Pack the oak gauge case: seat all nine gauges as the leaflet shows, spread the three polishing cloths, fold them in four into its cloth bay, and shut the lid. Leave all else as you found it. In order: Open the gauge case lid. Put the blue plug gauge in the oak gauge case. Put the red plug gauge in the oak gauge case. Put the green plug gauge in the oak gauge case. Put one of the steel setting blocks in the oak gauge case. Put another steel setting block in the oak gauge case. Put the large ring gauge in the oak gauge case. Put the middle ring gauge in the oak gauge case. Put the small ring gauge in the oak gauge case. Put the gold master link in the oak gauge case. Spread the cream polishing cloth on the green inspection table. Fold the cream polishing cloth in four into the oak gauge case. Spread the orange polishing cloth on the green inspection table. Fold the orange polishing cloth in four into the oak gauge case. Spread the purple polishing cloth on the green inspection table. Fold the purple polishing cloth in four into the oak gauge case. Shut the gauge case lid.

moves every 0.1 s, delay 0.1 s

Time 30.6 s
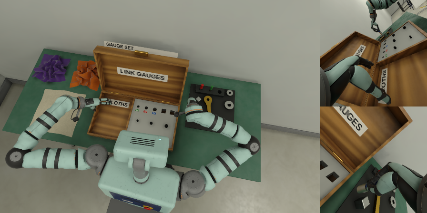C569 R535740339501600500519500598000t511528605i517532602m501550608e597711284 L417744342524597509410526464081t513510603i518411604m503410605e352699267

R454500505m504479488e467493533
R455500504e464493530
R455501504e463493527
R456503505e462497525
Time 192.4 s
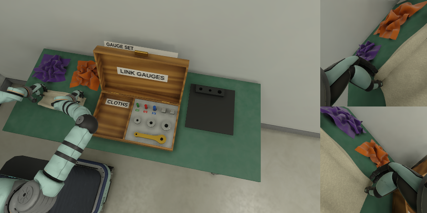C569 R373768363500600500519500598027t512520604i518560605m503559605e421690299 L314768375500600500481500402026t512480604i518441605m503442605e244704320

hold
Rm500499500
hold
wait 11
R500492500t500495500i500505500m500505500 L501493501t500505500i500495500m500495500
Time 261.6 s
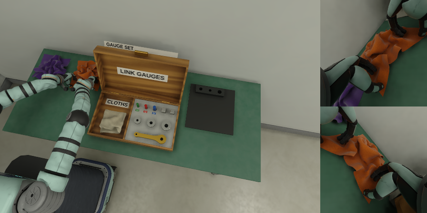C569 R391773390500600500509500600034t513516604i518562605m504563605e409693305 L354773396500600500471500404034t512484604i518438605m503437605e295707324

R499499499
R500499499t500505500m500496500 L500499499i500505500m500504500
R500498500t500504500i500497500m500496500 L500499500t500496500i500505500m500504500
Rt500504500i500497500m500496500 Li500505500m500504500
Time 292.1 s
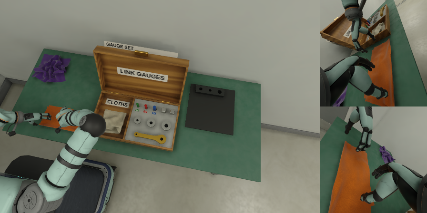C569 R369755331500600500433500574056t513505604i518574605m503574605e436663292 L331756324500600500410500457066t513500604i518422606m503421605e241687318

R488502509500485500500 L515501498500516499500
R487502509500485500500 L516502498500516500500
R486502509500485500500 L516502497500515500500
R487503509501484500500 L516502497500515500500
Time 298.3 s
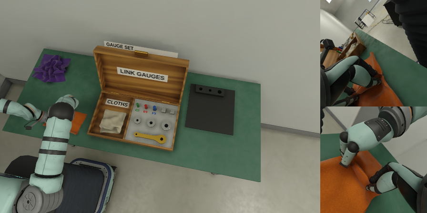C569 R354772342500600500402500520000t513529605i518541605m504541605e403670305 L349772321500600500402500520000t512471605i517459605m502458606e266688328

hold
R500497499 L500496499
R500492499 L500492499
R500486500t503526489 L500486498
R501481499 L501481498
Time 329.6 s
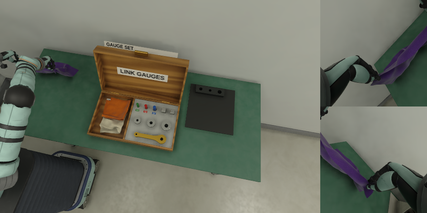C569 R343729396500600500516500599000t513532606i518541605m506542606e372652313 L292729406500600500480500402000t509458603i517468601m502455607e231656341

R505472493500502500500 L504472496
R505477494 L503476497
R504481496500502500500 L502481497
R502488497 L501489498
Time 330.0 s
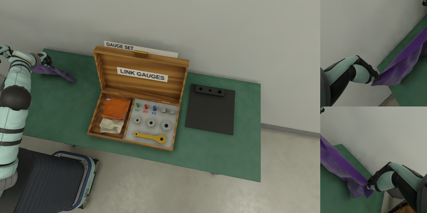C569 R345717394500600500519500598000t513532606i518541605m506542606e374646309 L294717404500600500480500402000t509458603i517468601m502455607e231651339

R501493498 L500494499
R500496499 L500496499
hold
hold
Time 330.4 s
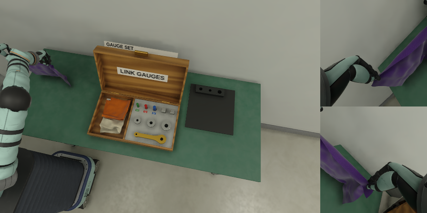C569 R346714394500600500520500598000t513532606i518541605m506542606e375644308 L294714404500600500480500402000t509458603i517468601m502455607e231650339

hold
hold
hold
R500499499
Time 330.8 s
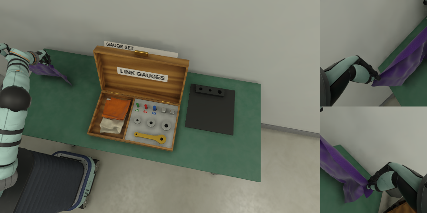C569 R346714394500600500520500598000t513532606i518541605m506542606e375644308 L294714404500600500480500402000t509458603i517468601m502455607e231650339

hold
R500499499
hold
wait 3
R500492500 L500491500
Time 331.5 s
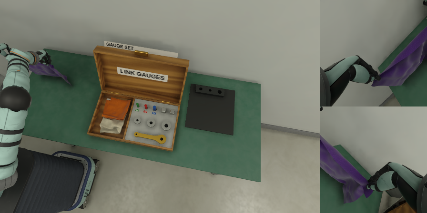C569 R346714394500600500520500598000t513532606i518541605m506542606e375644308 L294714404500600500480500402000t509458603i517468601m502455607e231650339

R501484502 L500483502
R502478503 L500477503
R503476503e497496498 L500475503
R502481502 L500481502
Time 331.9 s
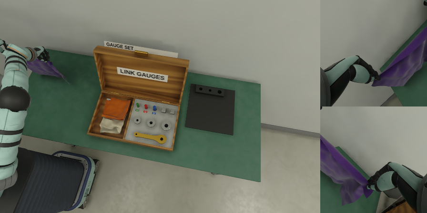C569 R347707395499600500520500598000t513532606i518541605m506542606e375643308 L294707406500600500480500402000t509458603i517468601m502455607e231648338

R501488500 L499488501t506481490
R500494500 L499494500
hold
L500498499
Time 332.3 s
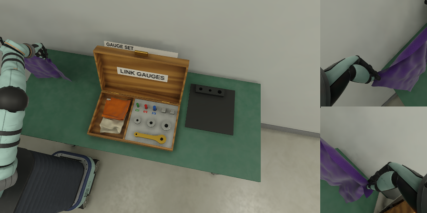C569 R347703396500600500520500598000t513532606i518541605m506542606e374642307 L294703407500600500480500402000t509457603i517468601m502455607e231647337

R500499498
hold
hold
hold
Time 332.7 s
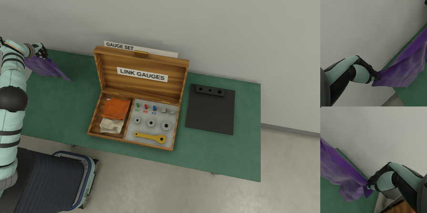C569 R347703396500600500520500598000t513532606i518541605m506542606e374642307 L294703407500600500480500402000t509457603i517468601m502455607e231647337

hold
hold
hold
hold
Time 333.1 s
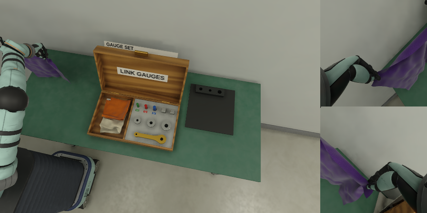C569 R347703396500600500520500598000t513532606i518541605m506542606e374642307 L294703407500600500480500402000t509457603i517468601m502455607e231647337

hold
hold
hold
hold
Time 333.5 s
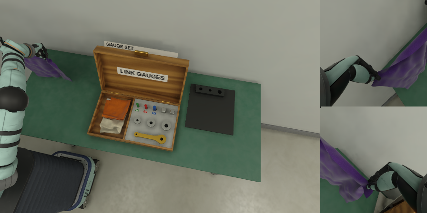C569 R347704396500600500520500598000t513532606i518541605m506542606e374642307 L294703407500600500480500402000t509457603i517468601m502455607e231647337

R500503500 L500503500
R500508501 L500508500
R500514500 L500512498
R500518498 L499515493
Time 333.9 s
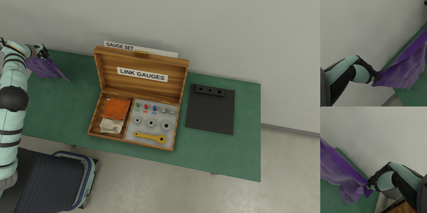C569 R347706397500600500520500598000t513532606i518541605m506542606e374643308 L294705407500600500480500402000t509457603i517468601m502455607e231648338

R499519490 L497516485e496498499
R496519481 L495516477
R495518474 L494515472
R494518470e506497495 L494515471
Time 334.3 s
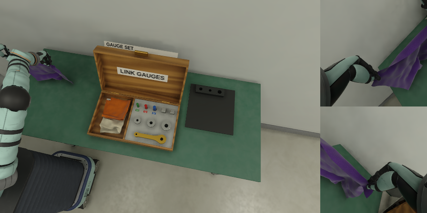C569 R346716392500600500520500598000t513532606i518541605m506542606e375643308 L293713400500600501480501402000t509457603i517468601m502455607e229647337

R494518471498500500500e509502497 L494516472
R495519473497500500500 L494518473
R495520474496500501500 L495518474
R495521474495500501500 L495519474
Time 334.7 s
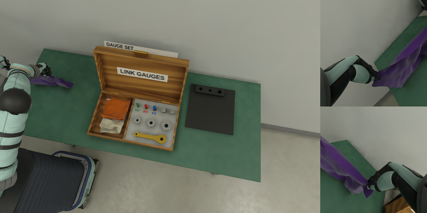C569 R344724379500600498520502598000t513532606i518542605m506542606e378642305 L290721388500600501480501402000t509457602i517468601m502455607e225645336

R495521473494500501500 L495519474
R494520473494500501500 L494519473
R494520474494500501500 L495519473
R495521474494500501500 L495520474
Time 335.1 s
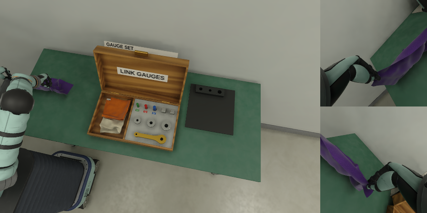C569 R342734368498599490520510598000t513532606i518542605m506542606e379643305 L288730377500600501480501402000t509457602i517468601m502455607e223646336

R496520475493500502500 L495520475
R496518477491500502500 L495519474e502508504
R495516479490500502500m498490494 L495519474e504507504
R496515480489500502500 L495519475
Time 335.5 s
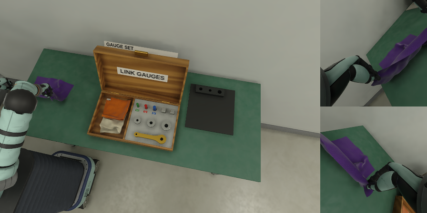C569 R340743357496598479519522596000t512532606i518542605m506542607e380646307 L286740366500600501480501402000t509457602i517468601m502455607e222649337

R496514481488500503500 L495519475
R496513482488500503500 L494520474
R496514481488500502500 L494520474
R496514481488500502500m501489494 L495519474
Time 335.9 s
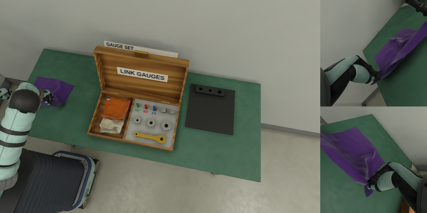C569 R338750349492592462518539590000t512533605i518542605m503542606e380650309 L284749355500600501480501402000t509457602i517468601m502455607e224654340

R496514481488500502500 L495520475e502526508
R497516481489500503500 L495521476e499531508
R497520483490500503500i497482491 L495522478e496538507
R497523484491500502500t504529487 L496523480e495538506
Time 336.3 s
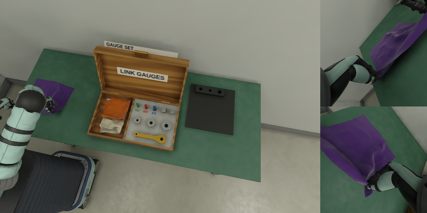C569 R336757340489584446516555582000t512533605i518542605m501541606e381656311 L281759345500600501480500402000t509457602i517468601m502455607e225665343

R497521486492500501500 L497520484e496532504
R498516489494500501500 L498515488e495529501
R499510493497500501500t504529487 L498509492e495519500
R499505496 L499504495
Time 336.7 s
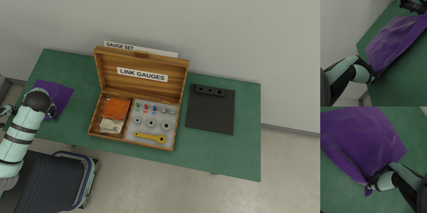C569 R335766335487577438515564576000t512533605i519542606m501542606e381664314 L280767339499600500480500402000t510457602i517468601m502455607e223680345

hold
R500499498500500500500t504529487m503489494
L500499499
hold
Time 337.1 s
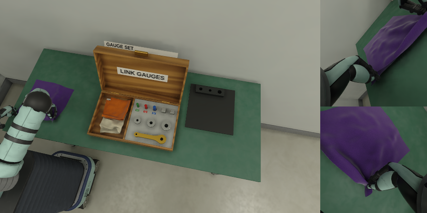C569 R335767334487577437515564575000t512534606i519542606m502542607e381665314 L280768338500600500480500402000t510457602i517468601m502455607e223682345

hold
hold
hold
L500499500
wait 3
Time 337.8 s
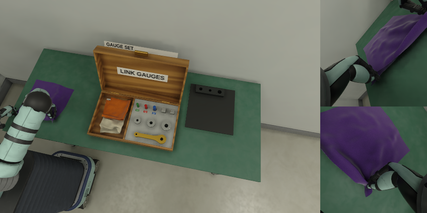C569 R335767334487577437515564575000t512534606i519542606m504542607e381665314 L280768338500600500480500402000t510457602i517468601m502455607e222682345

R500499497t503525489i497484492m500491494 L499498496t505485492i499504498m502510494
R500500494t501509496i498497498m500502498 L498498494t504498498i500495502m502502497e494507499
R500499492t501491499i500512500m500512499 L498498493498499500500t503513502i501483504m501494499e491507499
R499498492t501484499i500517500m501516499 L498497491496500501500t503519503i501480504m501491499e491504499
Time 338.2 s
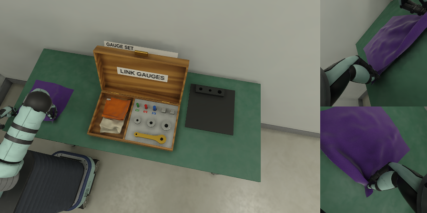C569 R335767333487577437515564575000t512534605i518545606m502545606e381665314 L280768337500600500480500402000t510457602i517466602m503454606e221683345

R499498492t501482499i500518499m501516499 L498495490495500501500t503523503i501484503m500491499
R500498492t500488500i499511500m501510500 L498494491494500501500t505520503i501485503
R500498493t500495500i500503500m500504500 L499493492493500501500t501507500i500494500m500498499
R499497494t500499500 L499492493493500501500t500499500m500501500
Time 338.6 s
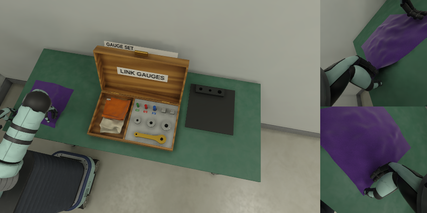C569 R335767330487577437515564575031t513518604i518562605m504561605e381664314 L279766333498600491480491402020t513478605i518448605m503444605e219683344

R499496496i500499500 L499490495494500502500t499497500
R500495497 L500489497496500501500
R500493498 L500488499498500500500
R500493499 L500488500
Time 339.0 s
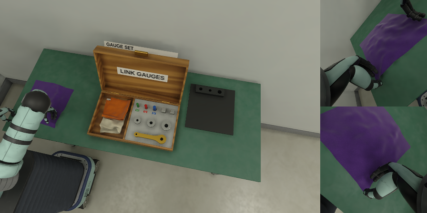C569 R335766329487577437515564575031t513517604i518561606m503561605e381663313 L279762331497599484480483403018t513476605i518445605m503445605e218678344

R500495499 L500492499
hold
hold
hold
R500495501502500499500t500495500i500506500m500506500 L500497501t500506500i500494500m500494500
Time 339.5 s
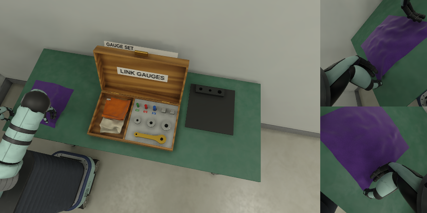C569 R335764329487577437515564575031t513517604i518561606m503561605e382661313 L278760331497599483480483403018t513476605i518445605m503446605e217676343

R500491503504500499500t500494500i500507500 L501494502t500511500i500489500m500489500
R501486505506500499500t500494500m500506500 L501491504501500500500t500512500i500488500m500488500
R502484507508500498500 L501489506502500500500
R503486507511500498500 L502488508502500500500m500496500
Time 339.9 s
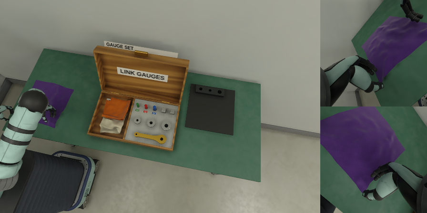C569 R335761331488580442516560579042t513513604i518567606m503567605e381658312 L279758333497599484480484403036t512485605i518436605m503436605e216674343

R503489506512500497500e504493495 L503488510503500500500
R503492505513500497500 L503490513503500499500
R504493505514500497500 L504493516504500499500
R504493505513500497500 L504495516504500499500
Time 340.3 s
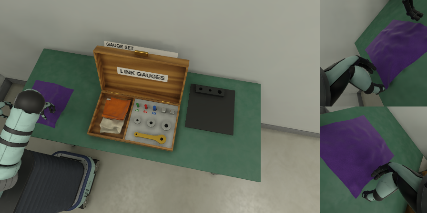C569 R336757334491590457518544588044t513511604i518568606m503568605e382653309 L280754338497599488480487403043t512489605i518433605m503433605e215671342

R503493504513500498500 L504497516504500499500
R502493504513500497500 L504497517504500499500
R503493504513500497500 L505497517504500499500e503500500
R503493505514500497500 L504497516504500499500e504499500
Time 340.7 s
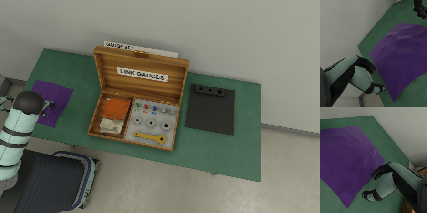C569 R338755338495597476519525595045t513511604i518568606m503568605e383651308 L282752346498600493480493402043t512489605i518432605m503433605e215671342

R503494504513500498500e509509499 L504497516504500499500
R503495503511500498500e511511499 L503498513503500499500
R502495503508500498500e507511500 L503497509503500500500
R501497501505500499500e506509500 L502498506
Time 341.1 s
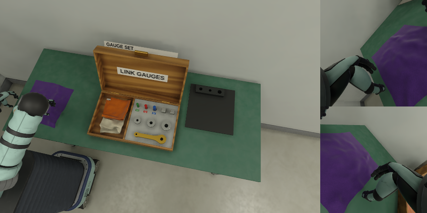C569 R339752341499600495520505598045t513511604i518568606m503568605e386654308 L284752353500600498480498402043t512489605i518432605m503433605e215670342

R500498500503500500500 L501499502
R500498499e505505499 L500498500
hold
hold
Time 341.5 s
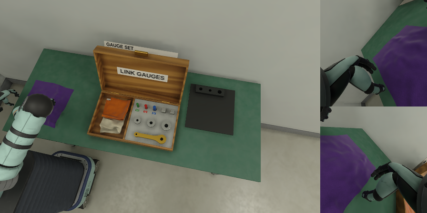C569 R340752342499600500520500598045t513511604i518568606m503568605e388657307 L284752355499600500480500402043t512489605i518432605m503433605e216670342

hold
R500502502 L500502502
R501507504500501499500 L501506505500501500500
R502511507500502499500 L501510508500502500500
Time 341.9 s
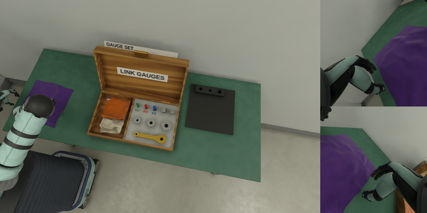C569 R340752342499600500520500598045t513511604i518568606m503568605e388658307 L284752356499600500480500402043t512489605i518432605m503433605e216671343

R503514510501502500500 L501514511500502499500
R503518512501503500500 L502518515501502499500
R504521514500503500500 L503521517501503500500
R504523514500503500500 L503523516500503500500
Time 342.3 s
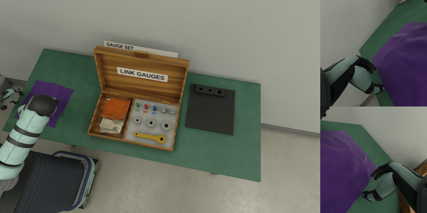C569 R341759347500600500523500597045t513511604i518568606m503568605e387664310 L285759361500600500477500403043t512489605i518432605m503433605e216676343

R503523511e503529504 L502523514500503500500
R501519506501501500500e504527502 L501520507
R501515501 L500515501
R500510499 L500509499
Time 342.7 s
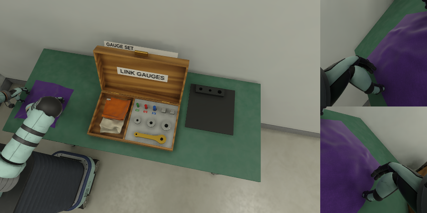C569 R342769352501600500526500596045t513511604i518568606m503568605e387674312 L286769367499600499473499404043t512489605i518432605m503433605e218684344

R500504499 L500505499
hold
hold
R500499499
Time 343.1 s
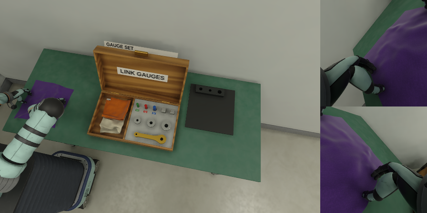C569 R342773352500600500527500596045t513511604i518568606m503568605e387677313 L286773368500600500473500404043t512489605i518432605m503433605e218687344

hold
Rt500502500i500498500m500498500 Lt500497500i500502500m500502500
Rt500506500i500495500m500495500 L500499499t500494500i500505500m500505500
R500500499i500495500 L500500499
Rt500505500i500494500m500495500 Lt500495500i500505500m500505500
Rt500504500i500494500m500495500 Lt500495500i500504500m500505500
Rt500504500i500494500m500495500 Lt500495500i500504500m500505500
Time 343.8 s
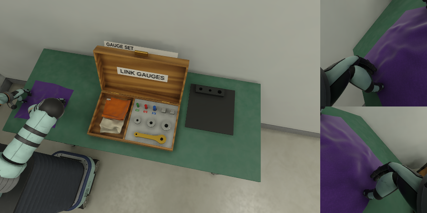C569 R342773352500600501526499596035t513516604i518563606m503563605e387678313 L286773367500600500473500404034t512484605i518437605m503437605e218687344

Ri500494500m500495500 Lt500495500i500504500m500505500
Rt500504500i500494500m500495500 Lt500495500i500504500m500505500
Rt500504500i500494500m500495500 Lt500495500i500504500m500505500
Rt500504500i500494500m500495500 Lt500494500i500504500m500505500
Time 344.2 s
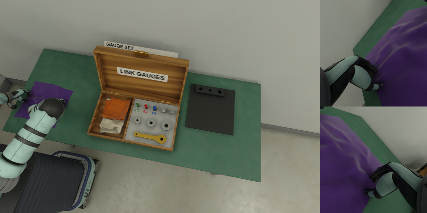C569 R342773352500600501526499596025t513519604i518556606m503557605e387678313 L286773367500600500473500404024t512479605i518442605m503443605e218687344

Rt500504500i500493500m500495500 Lt500494500i500504500m500505500
Rt500504500i500493500m500495500 Lt501494499i500504500m500505500
Rt500504500i500493499m500495500 Lt501494499i500504500m500505500
Rt500505500i500493499m500495500 Lt500494500i500505500m500505500
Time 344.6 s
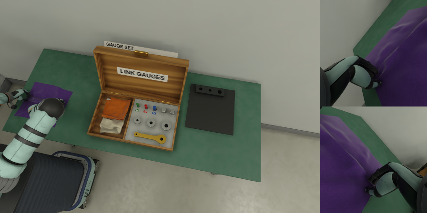C569 R342773352500600501526499596014t513524604i518549606m503551605e387678313 L286773367500600500473500404013t512473605i518447605m503449605e218687344

Rt500505500i500494499m500495500 Lt500496500i500505500m500505500
Rt500505500i500495499m500495500 Lt500496500i500505500m500505500
Rt500506500i500495499m500494500 Lt500494500i500505500m500506500
Rt500507500m500494500 Li500506500m500506500
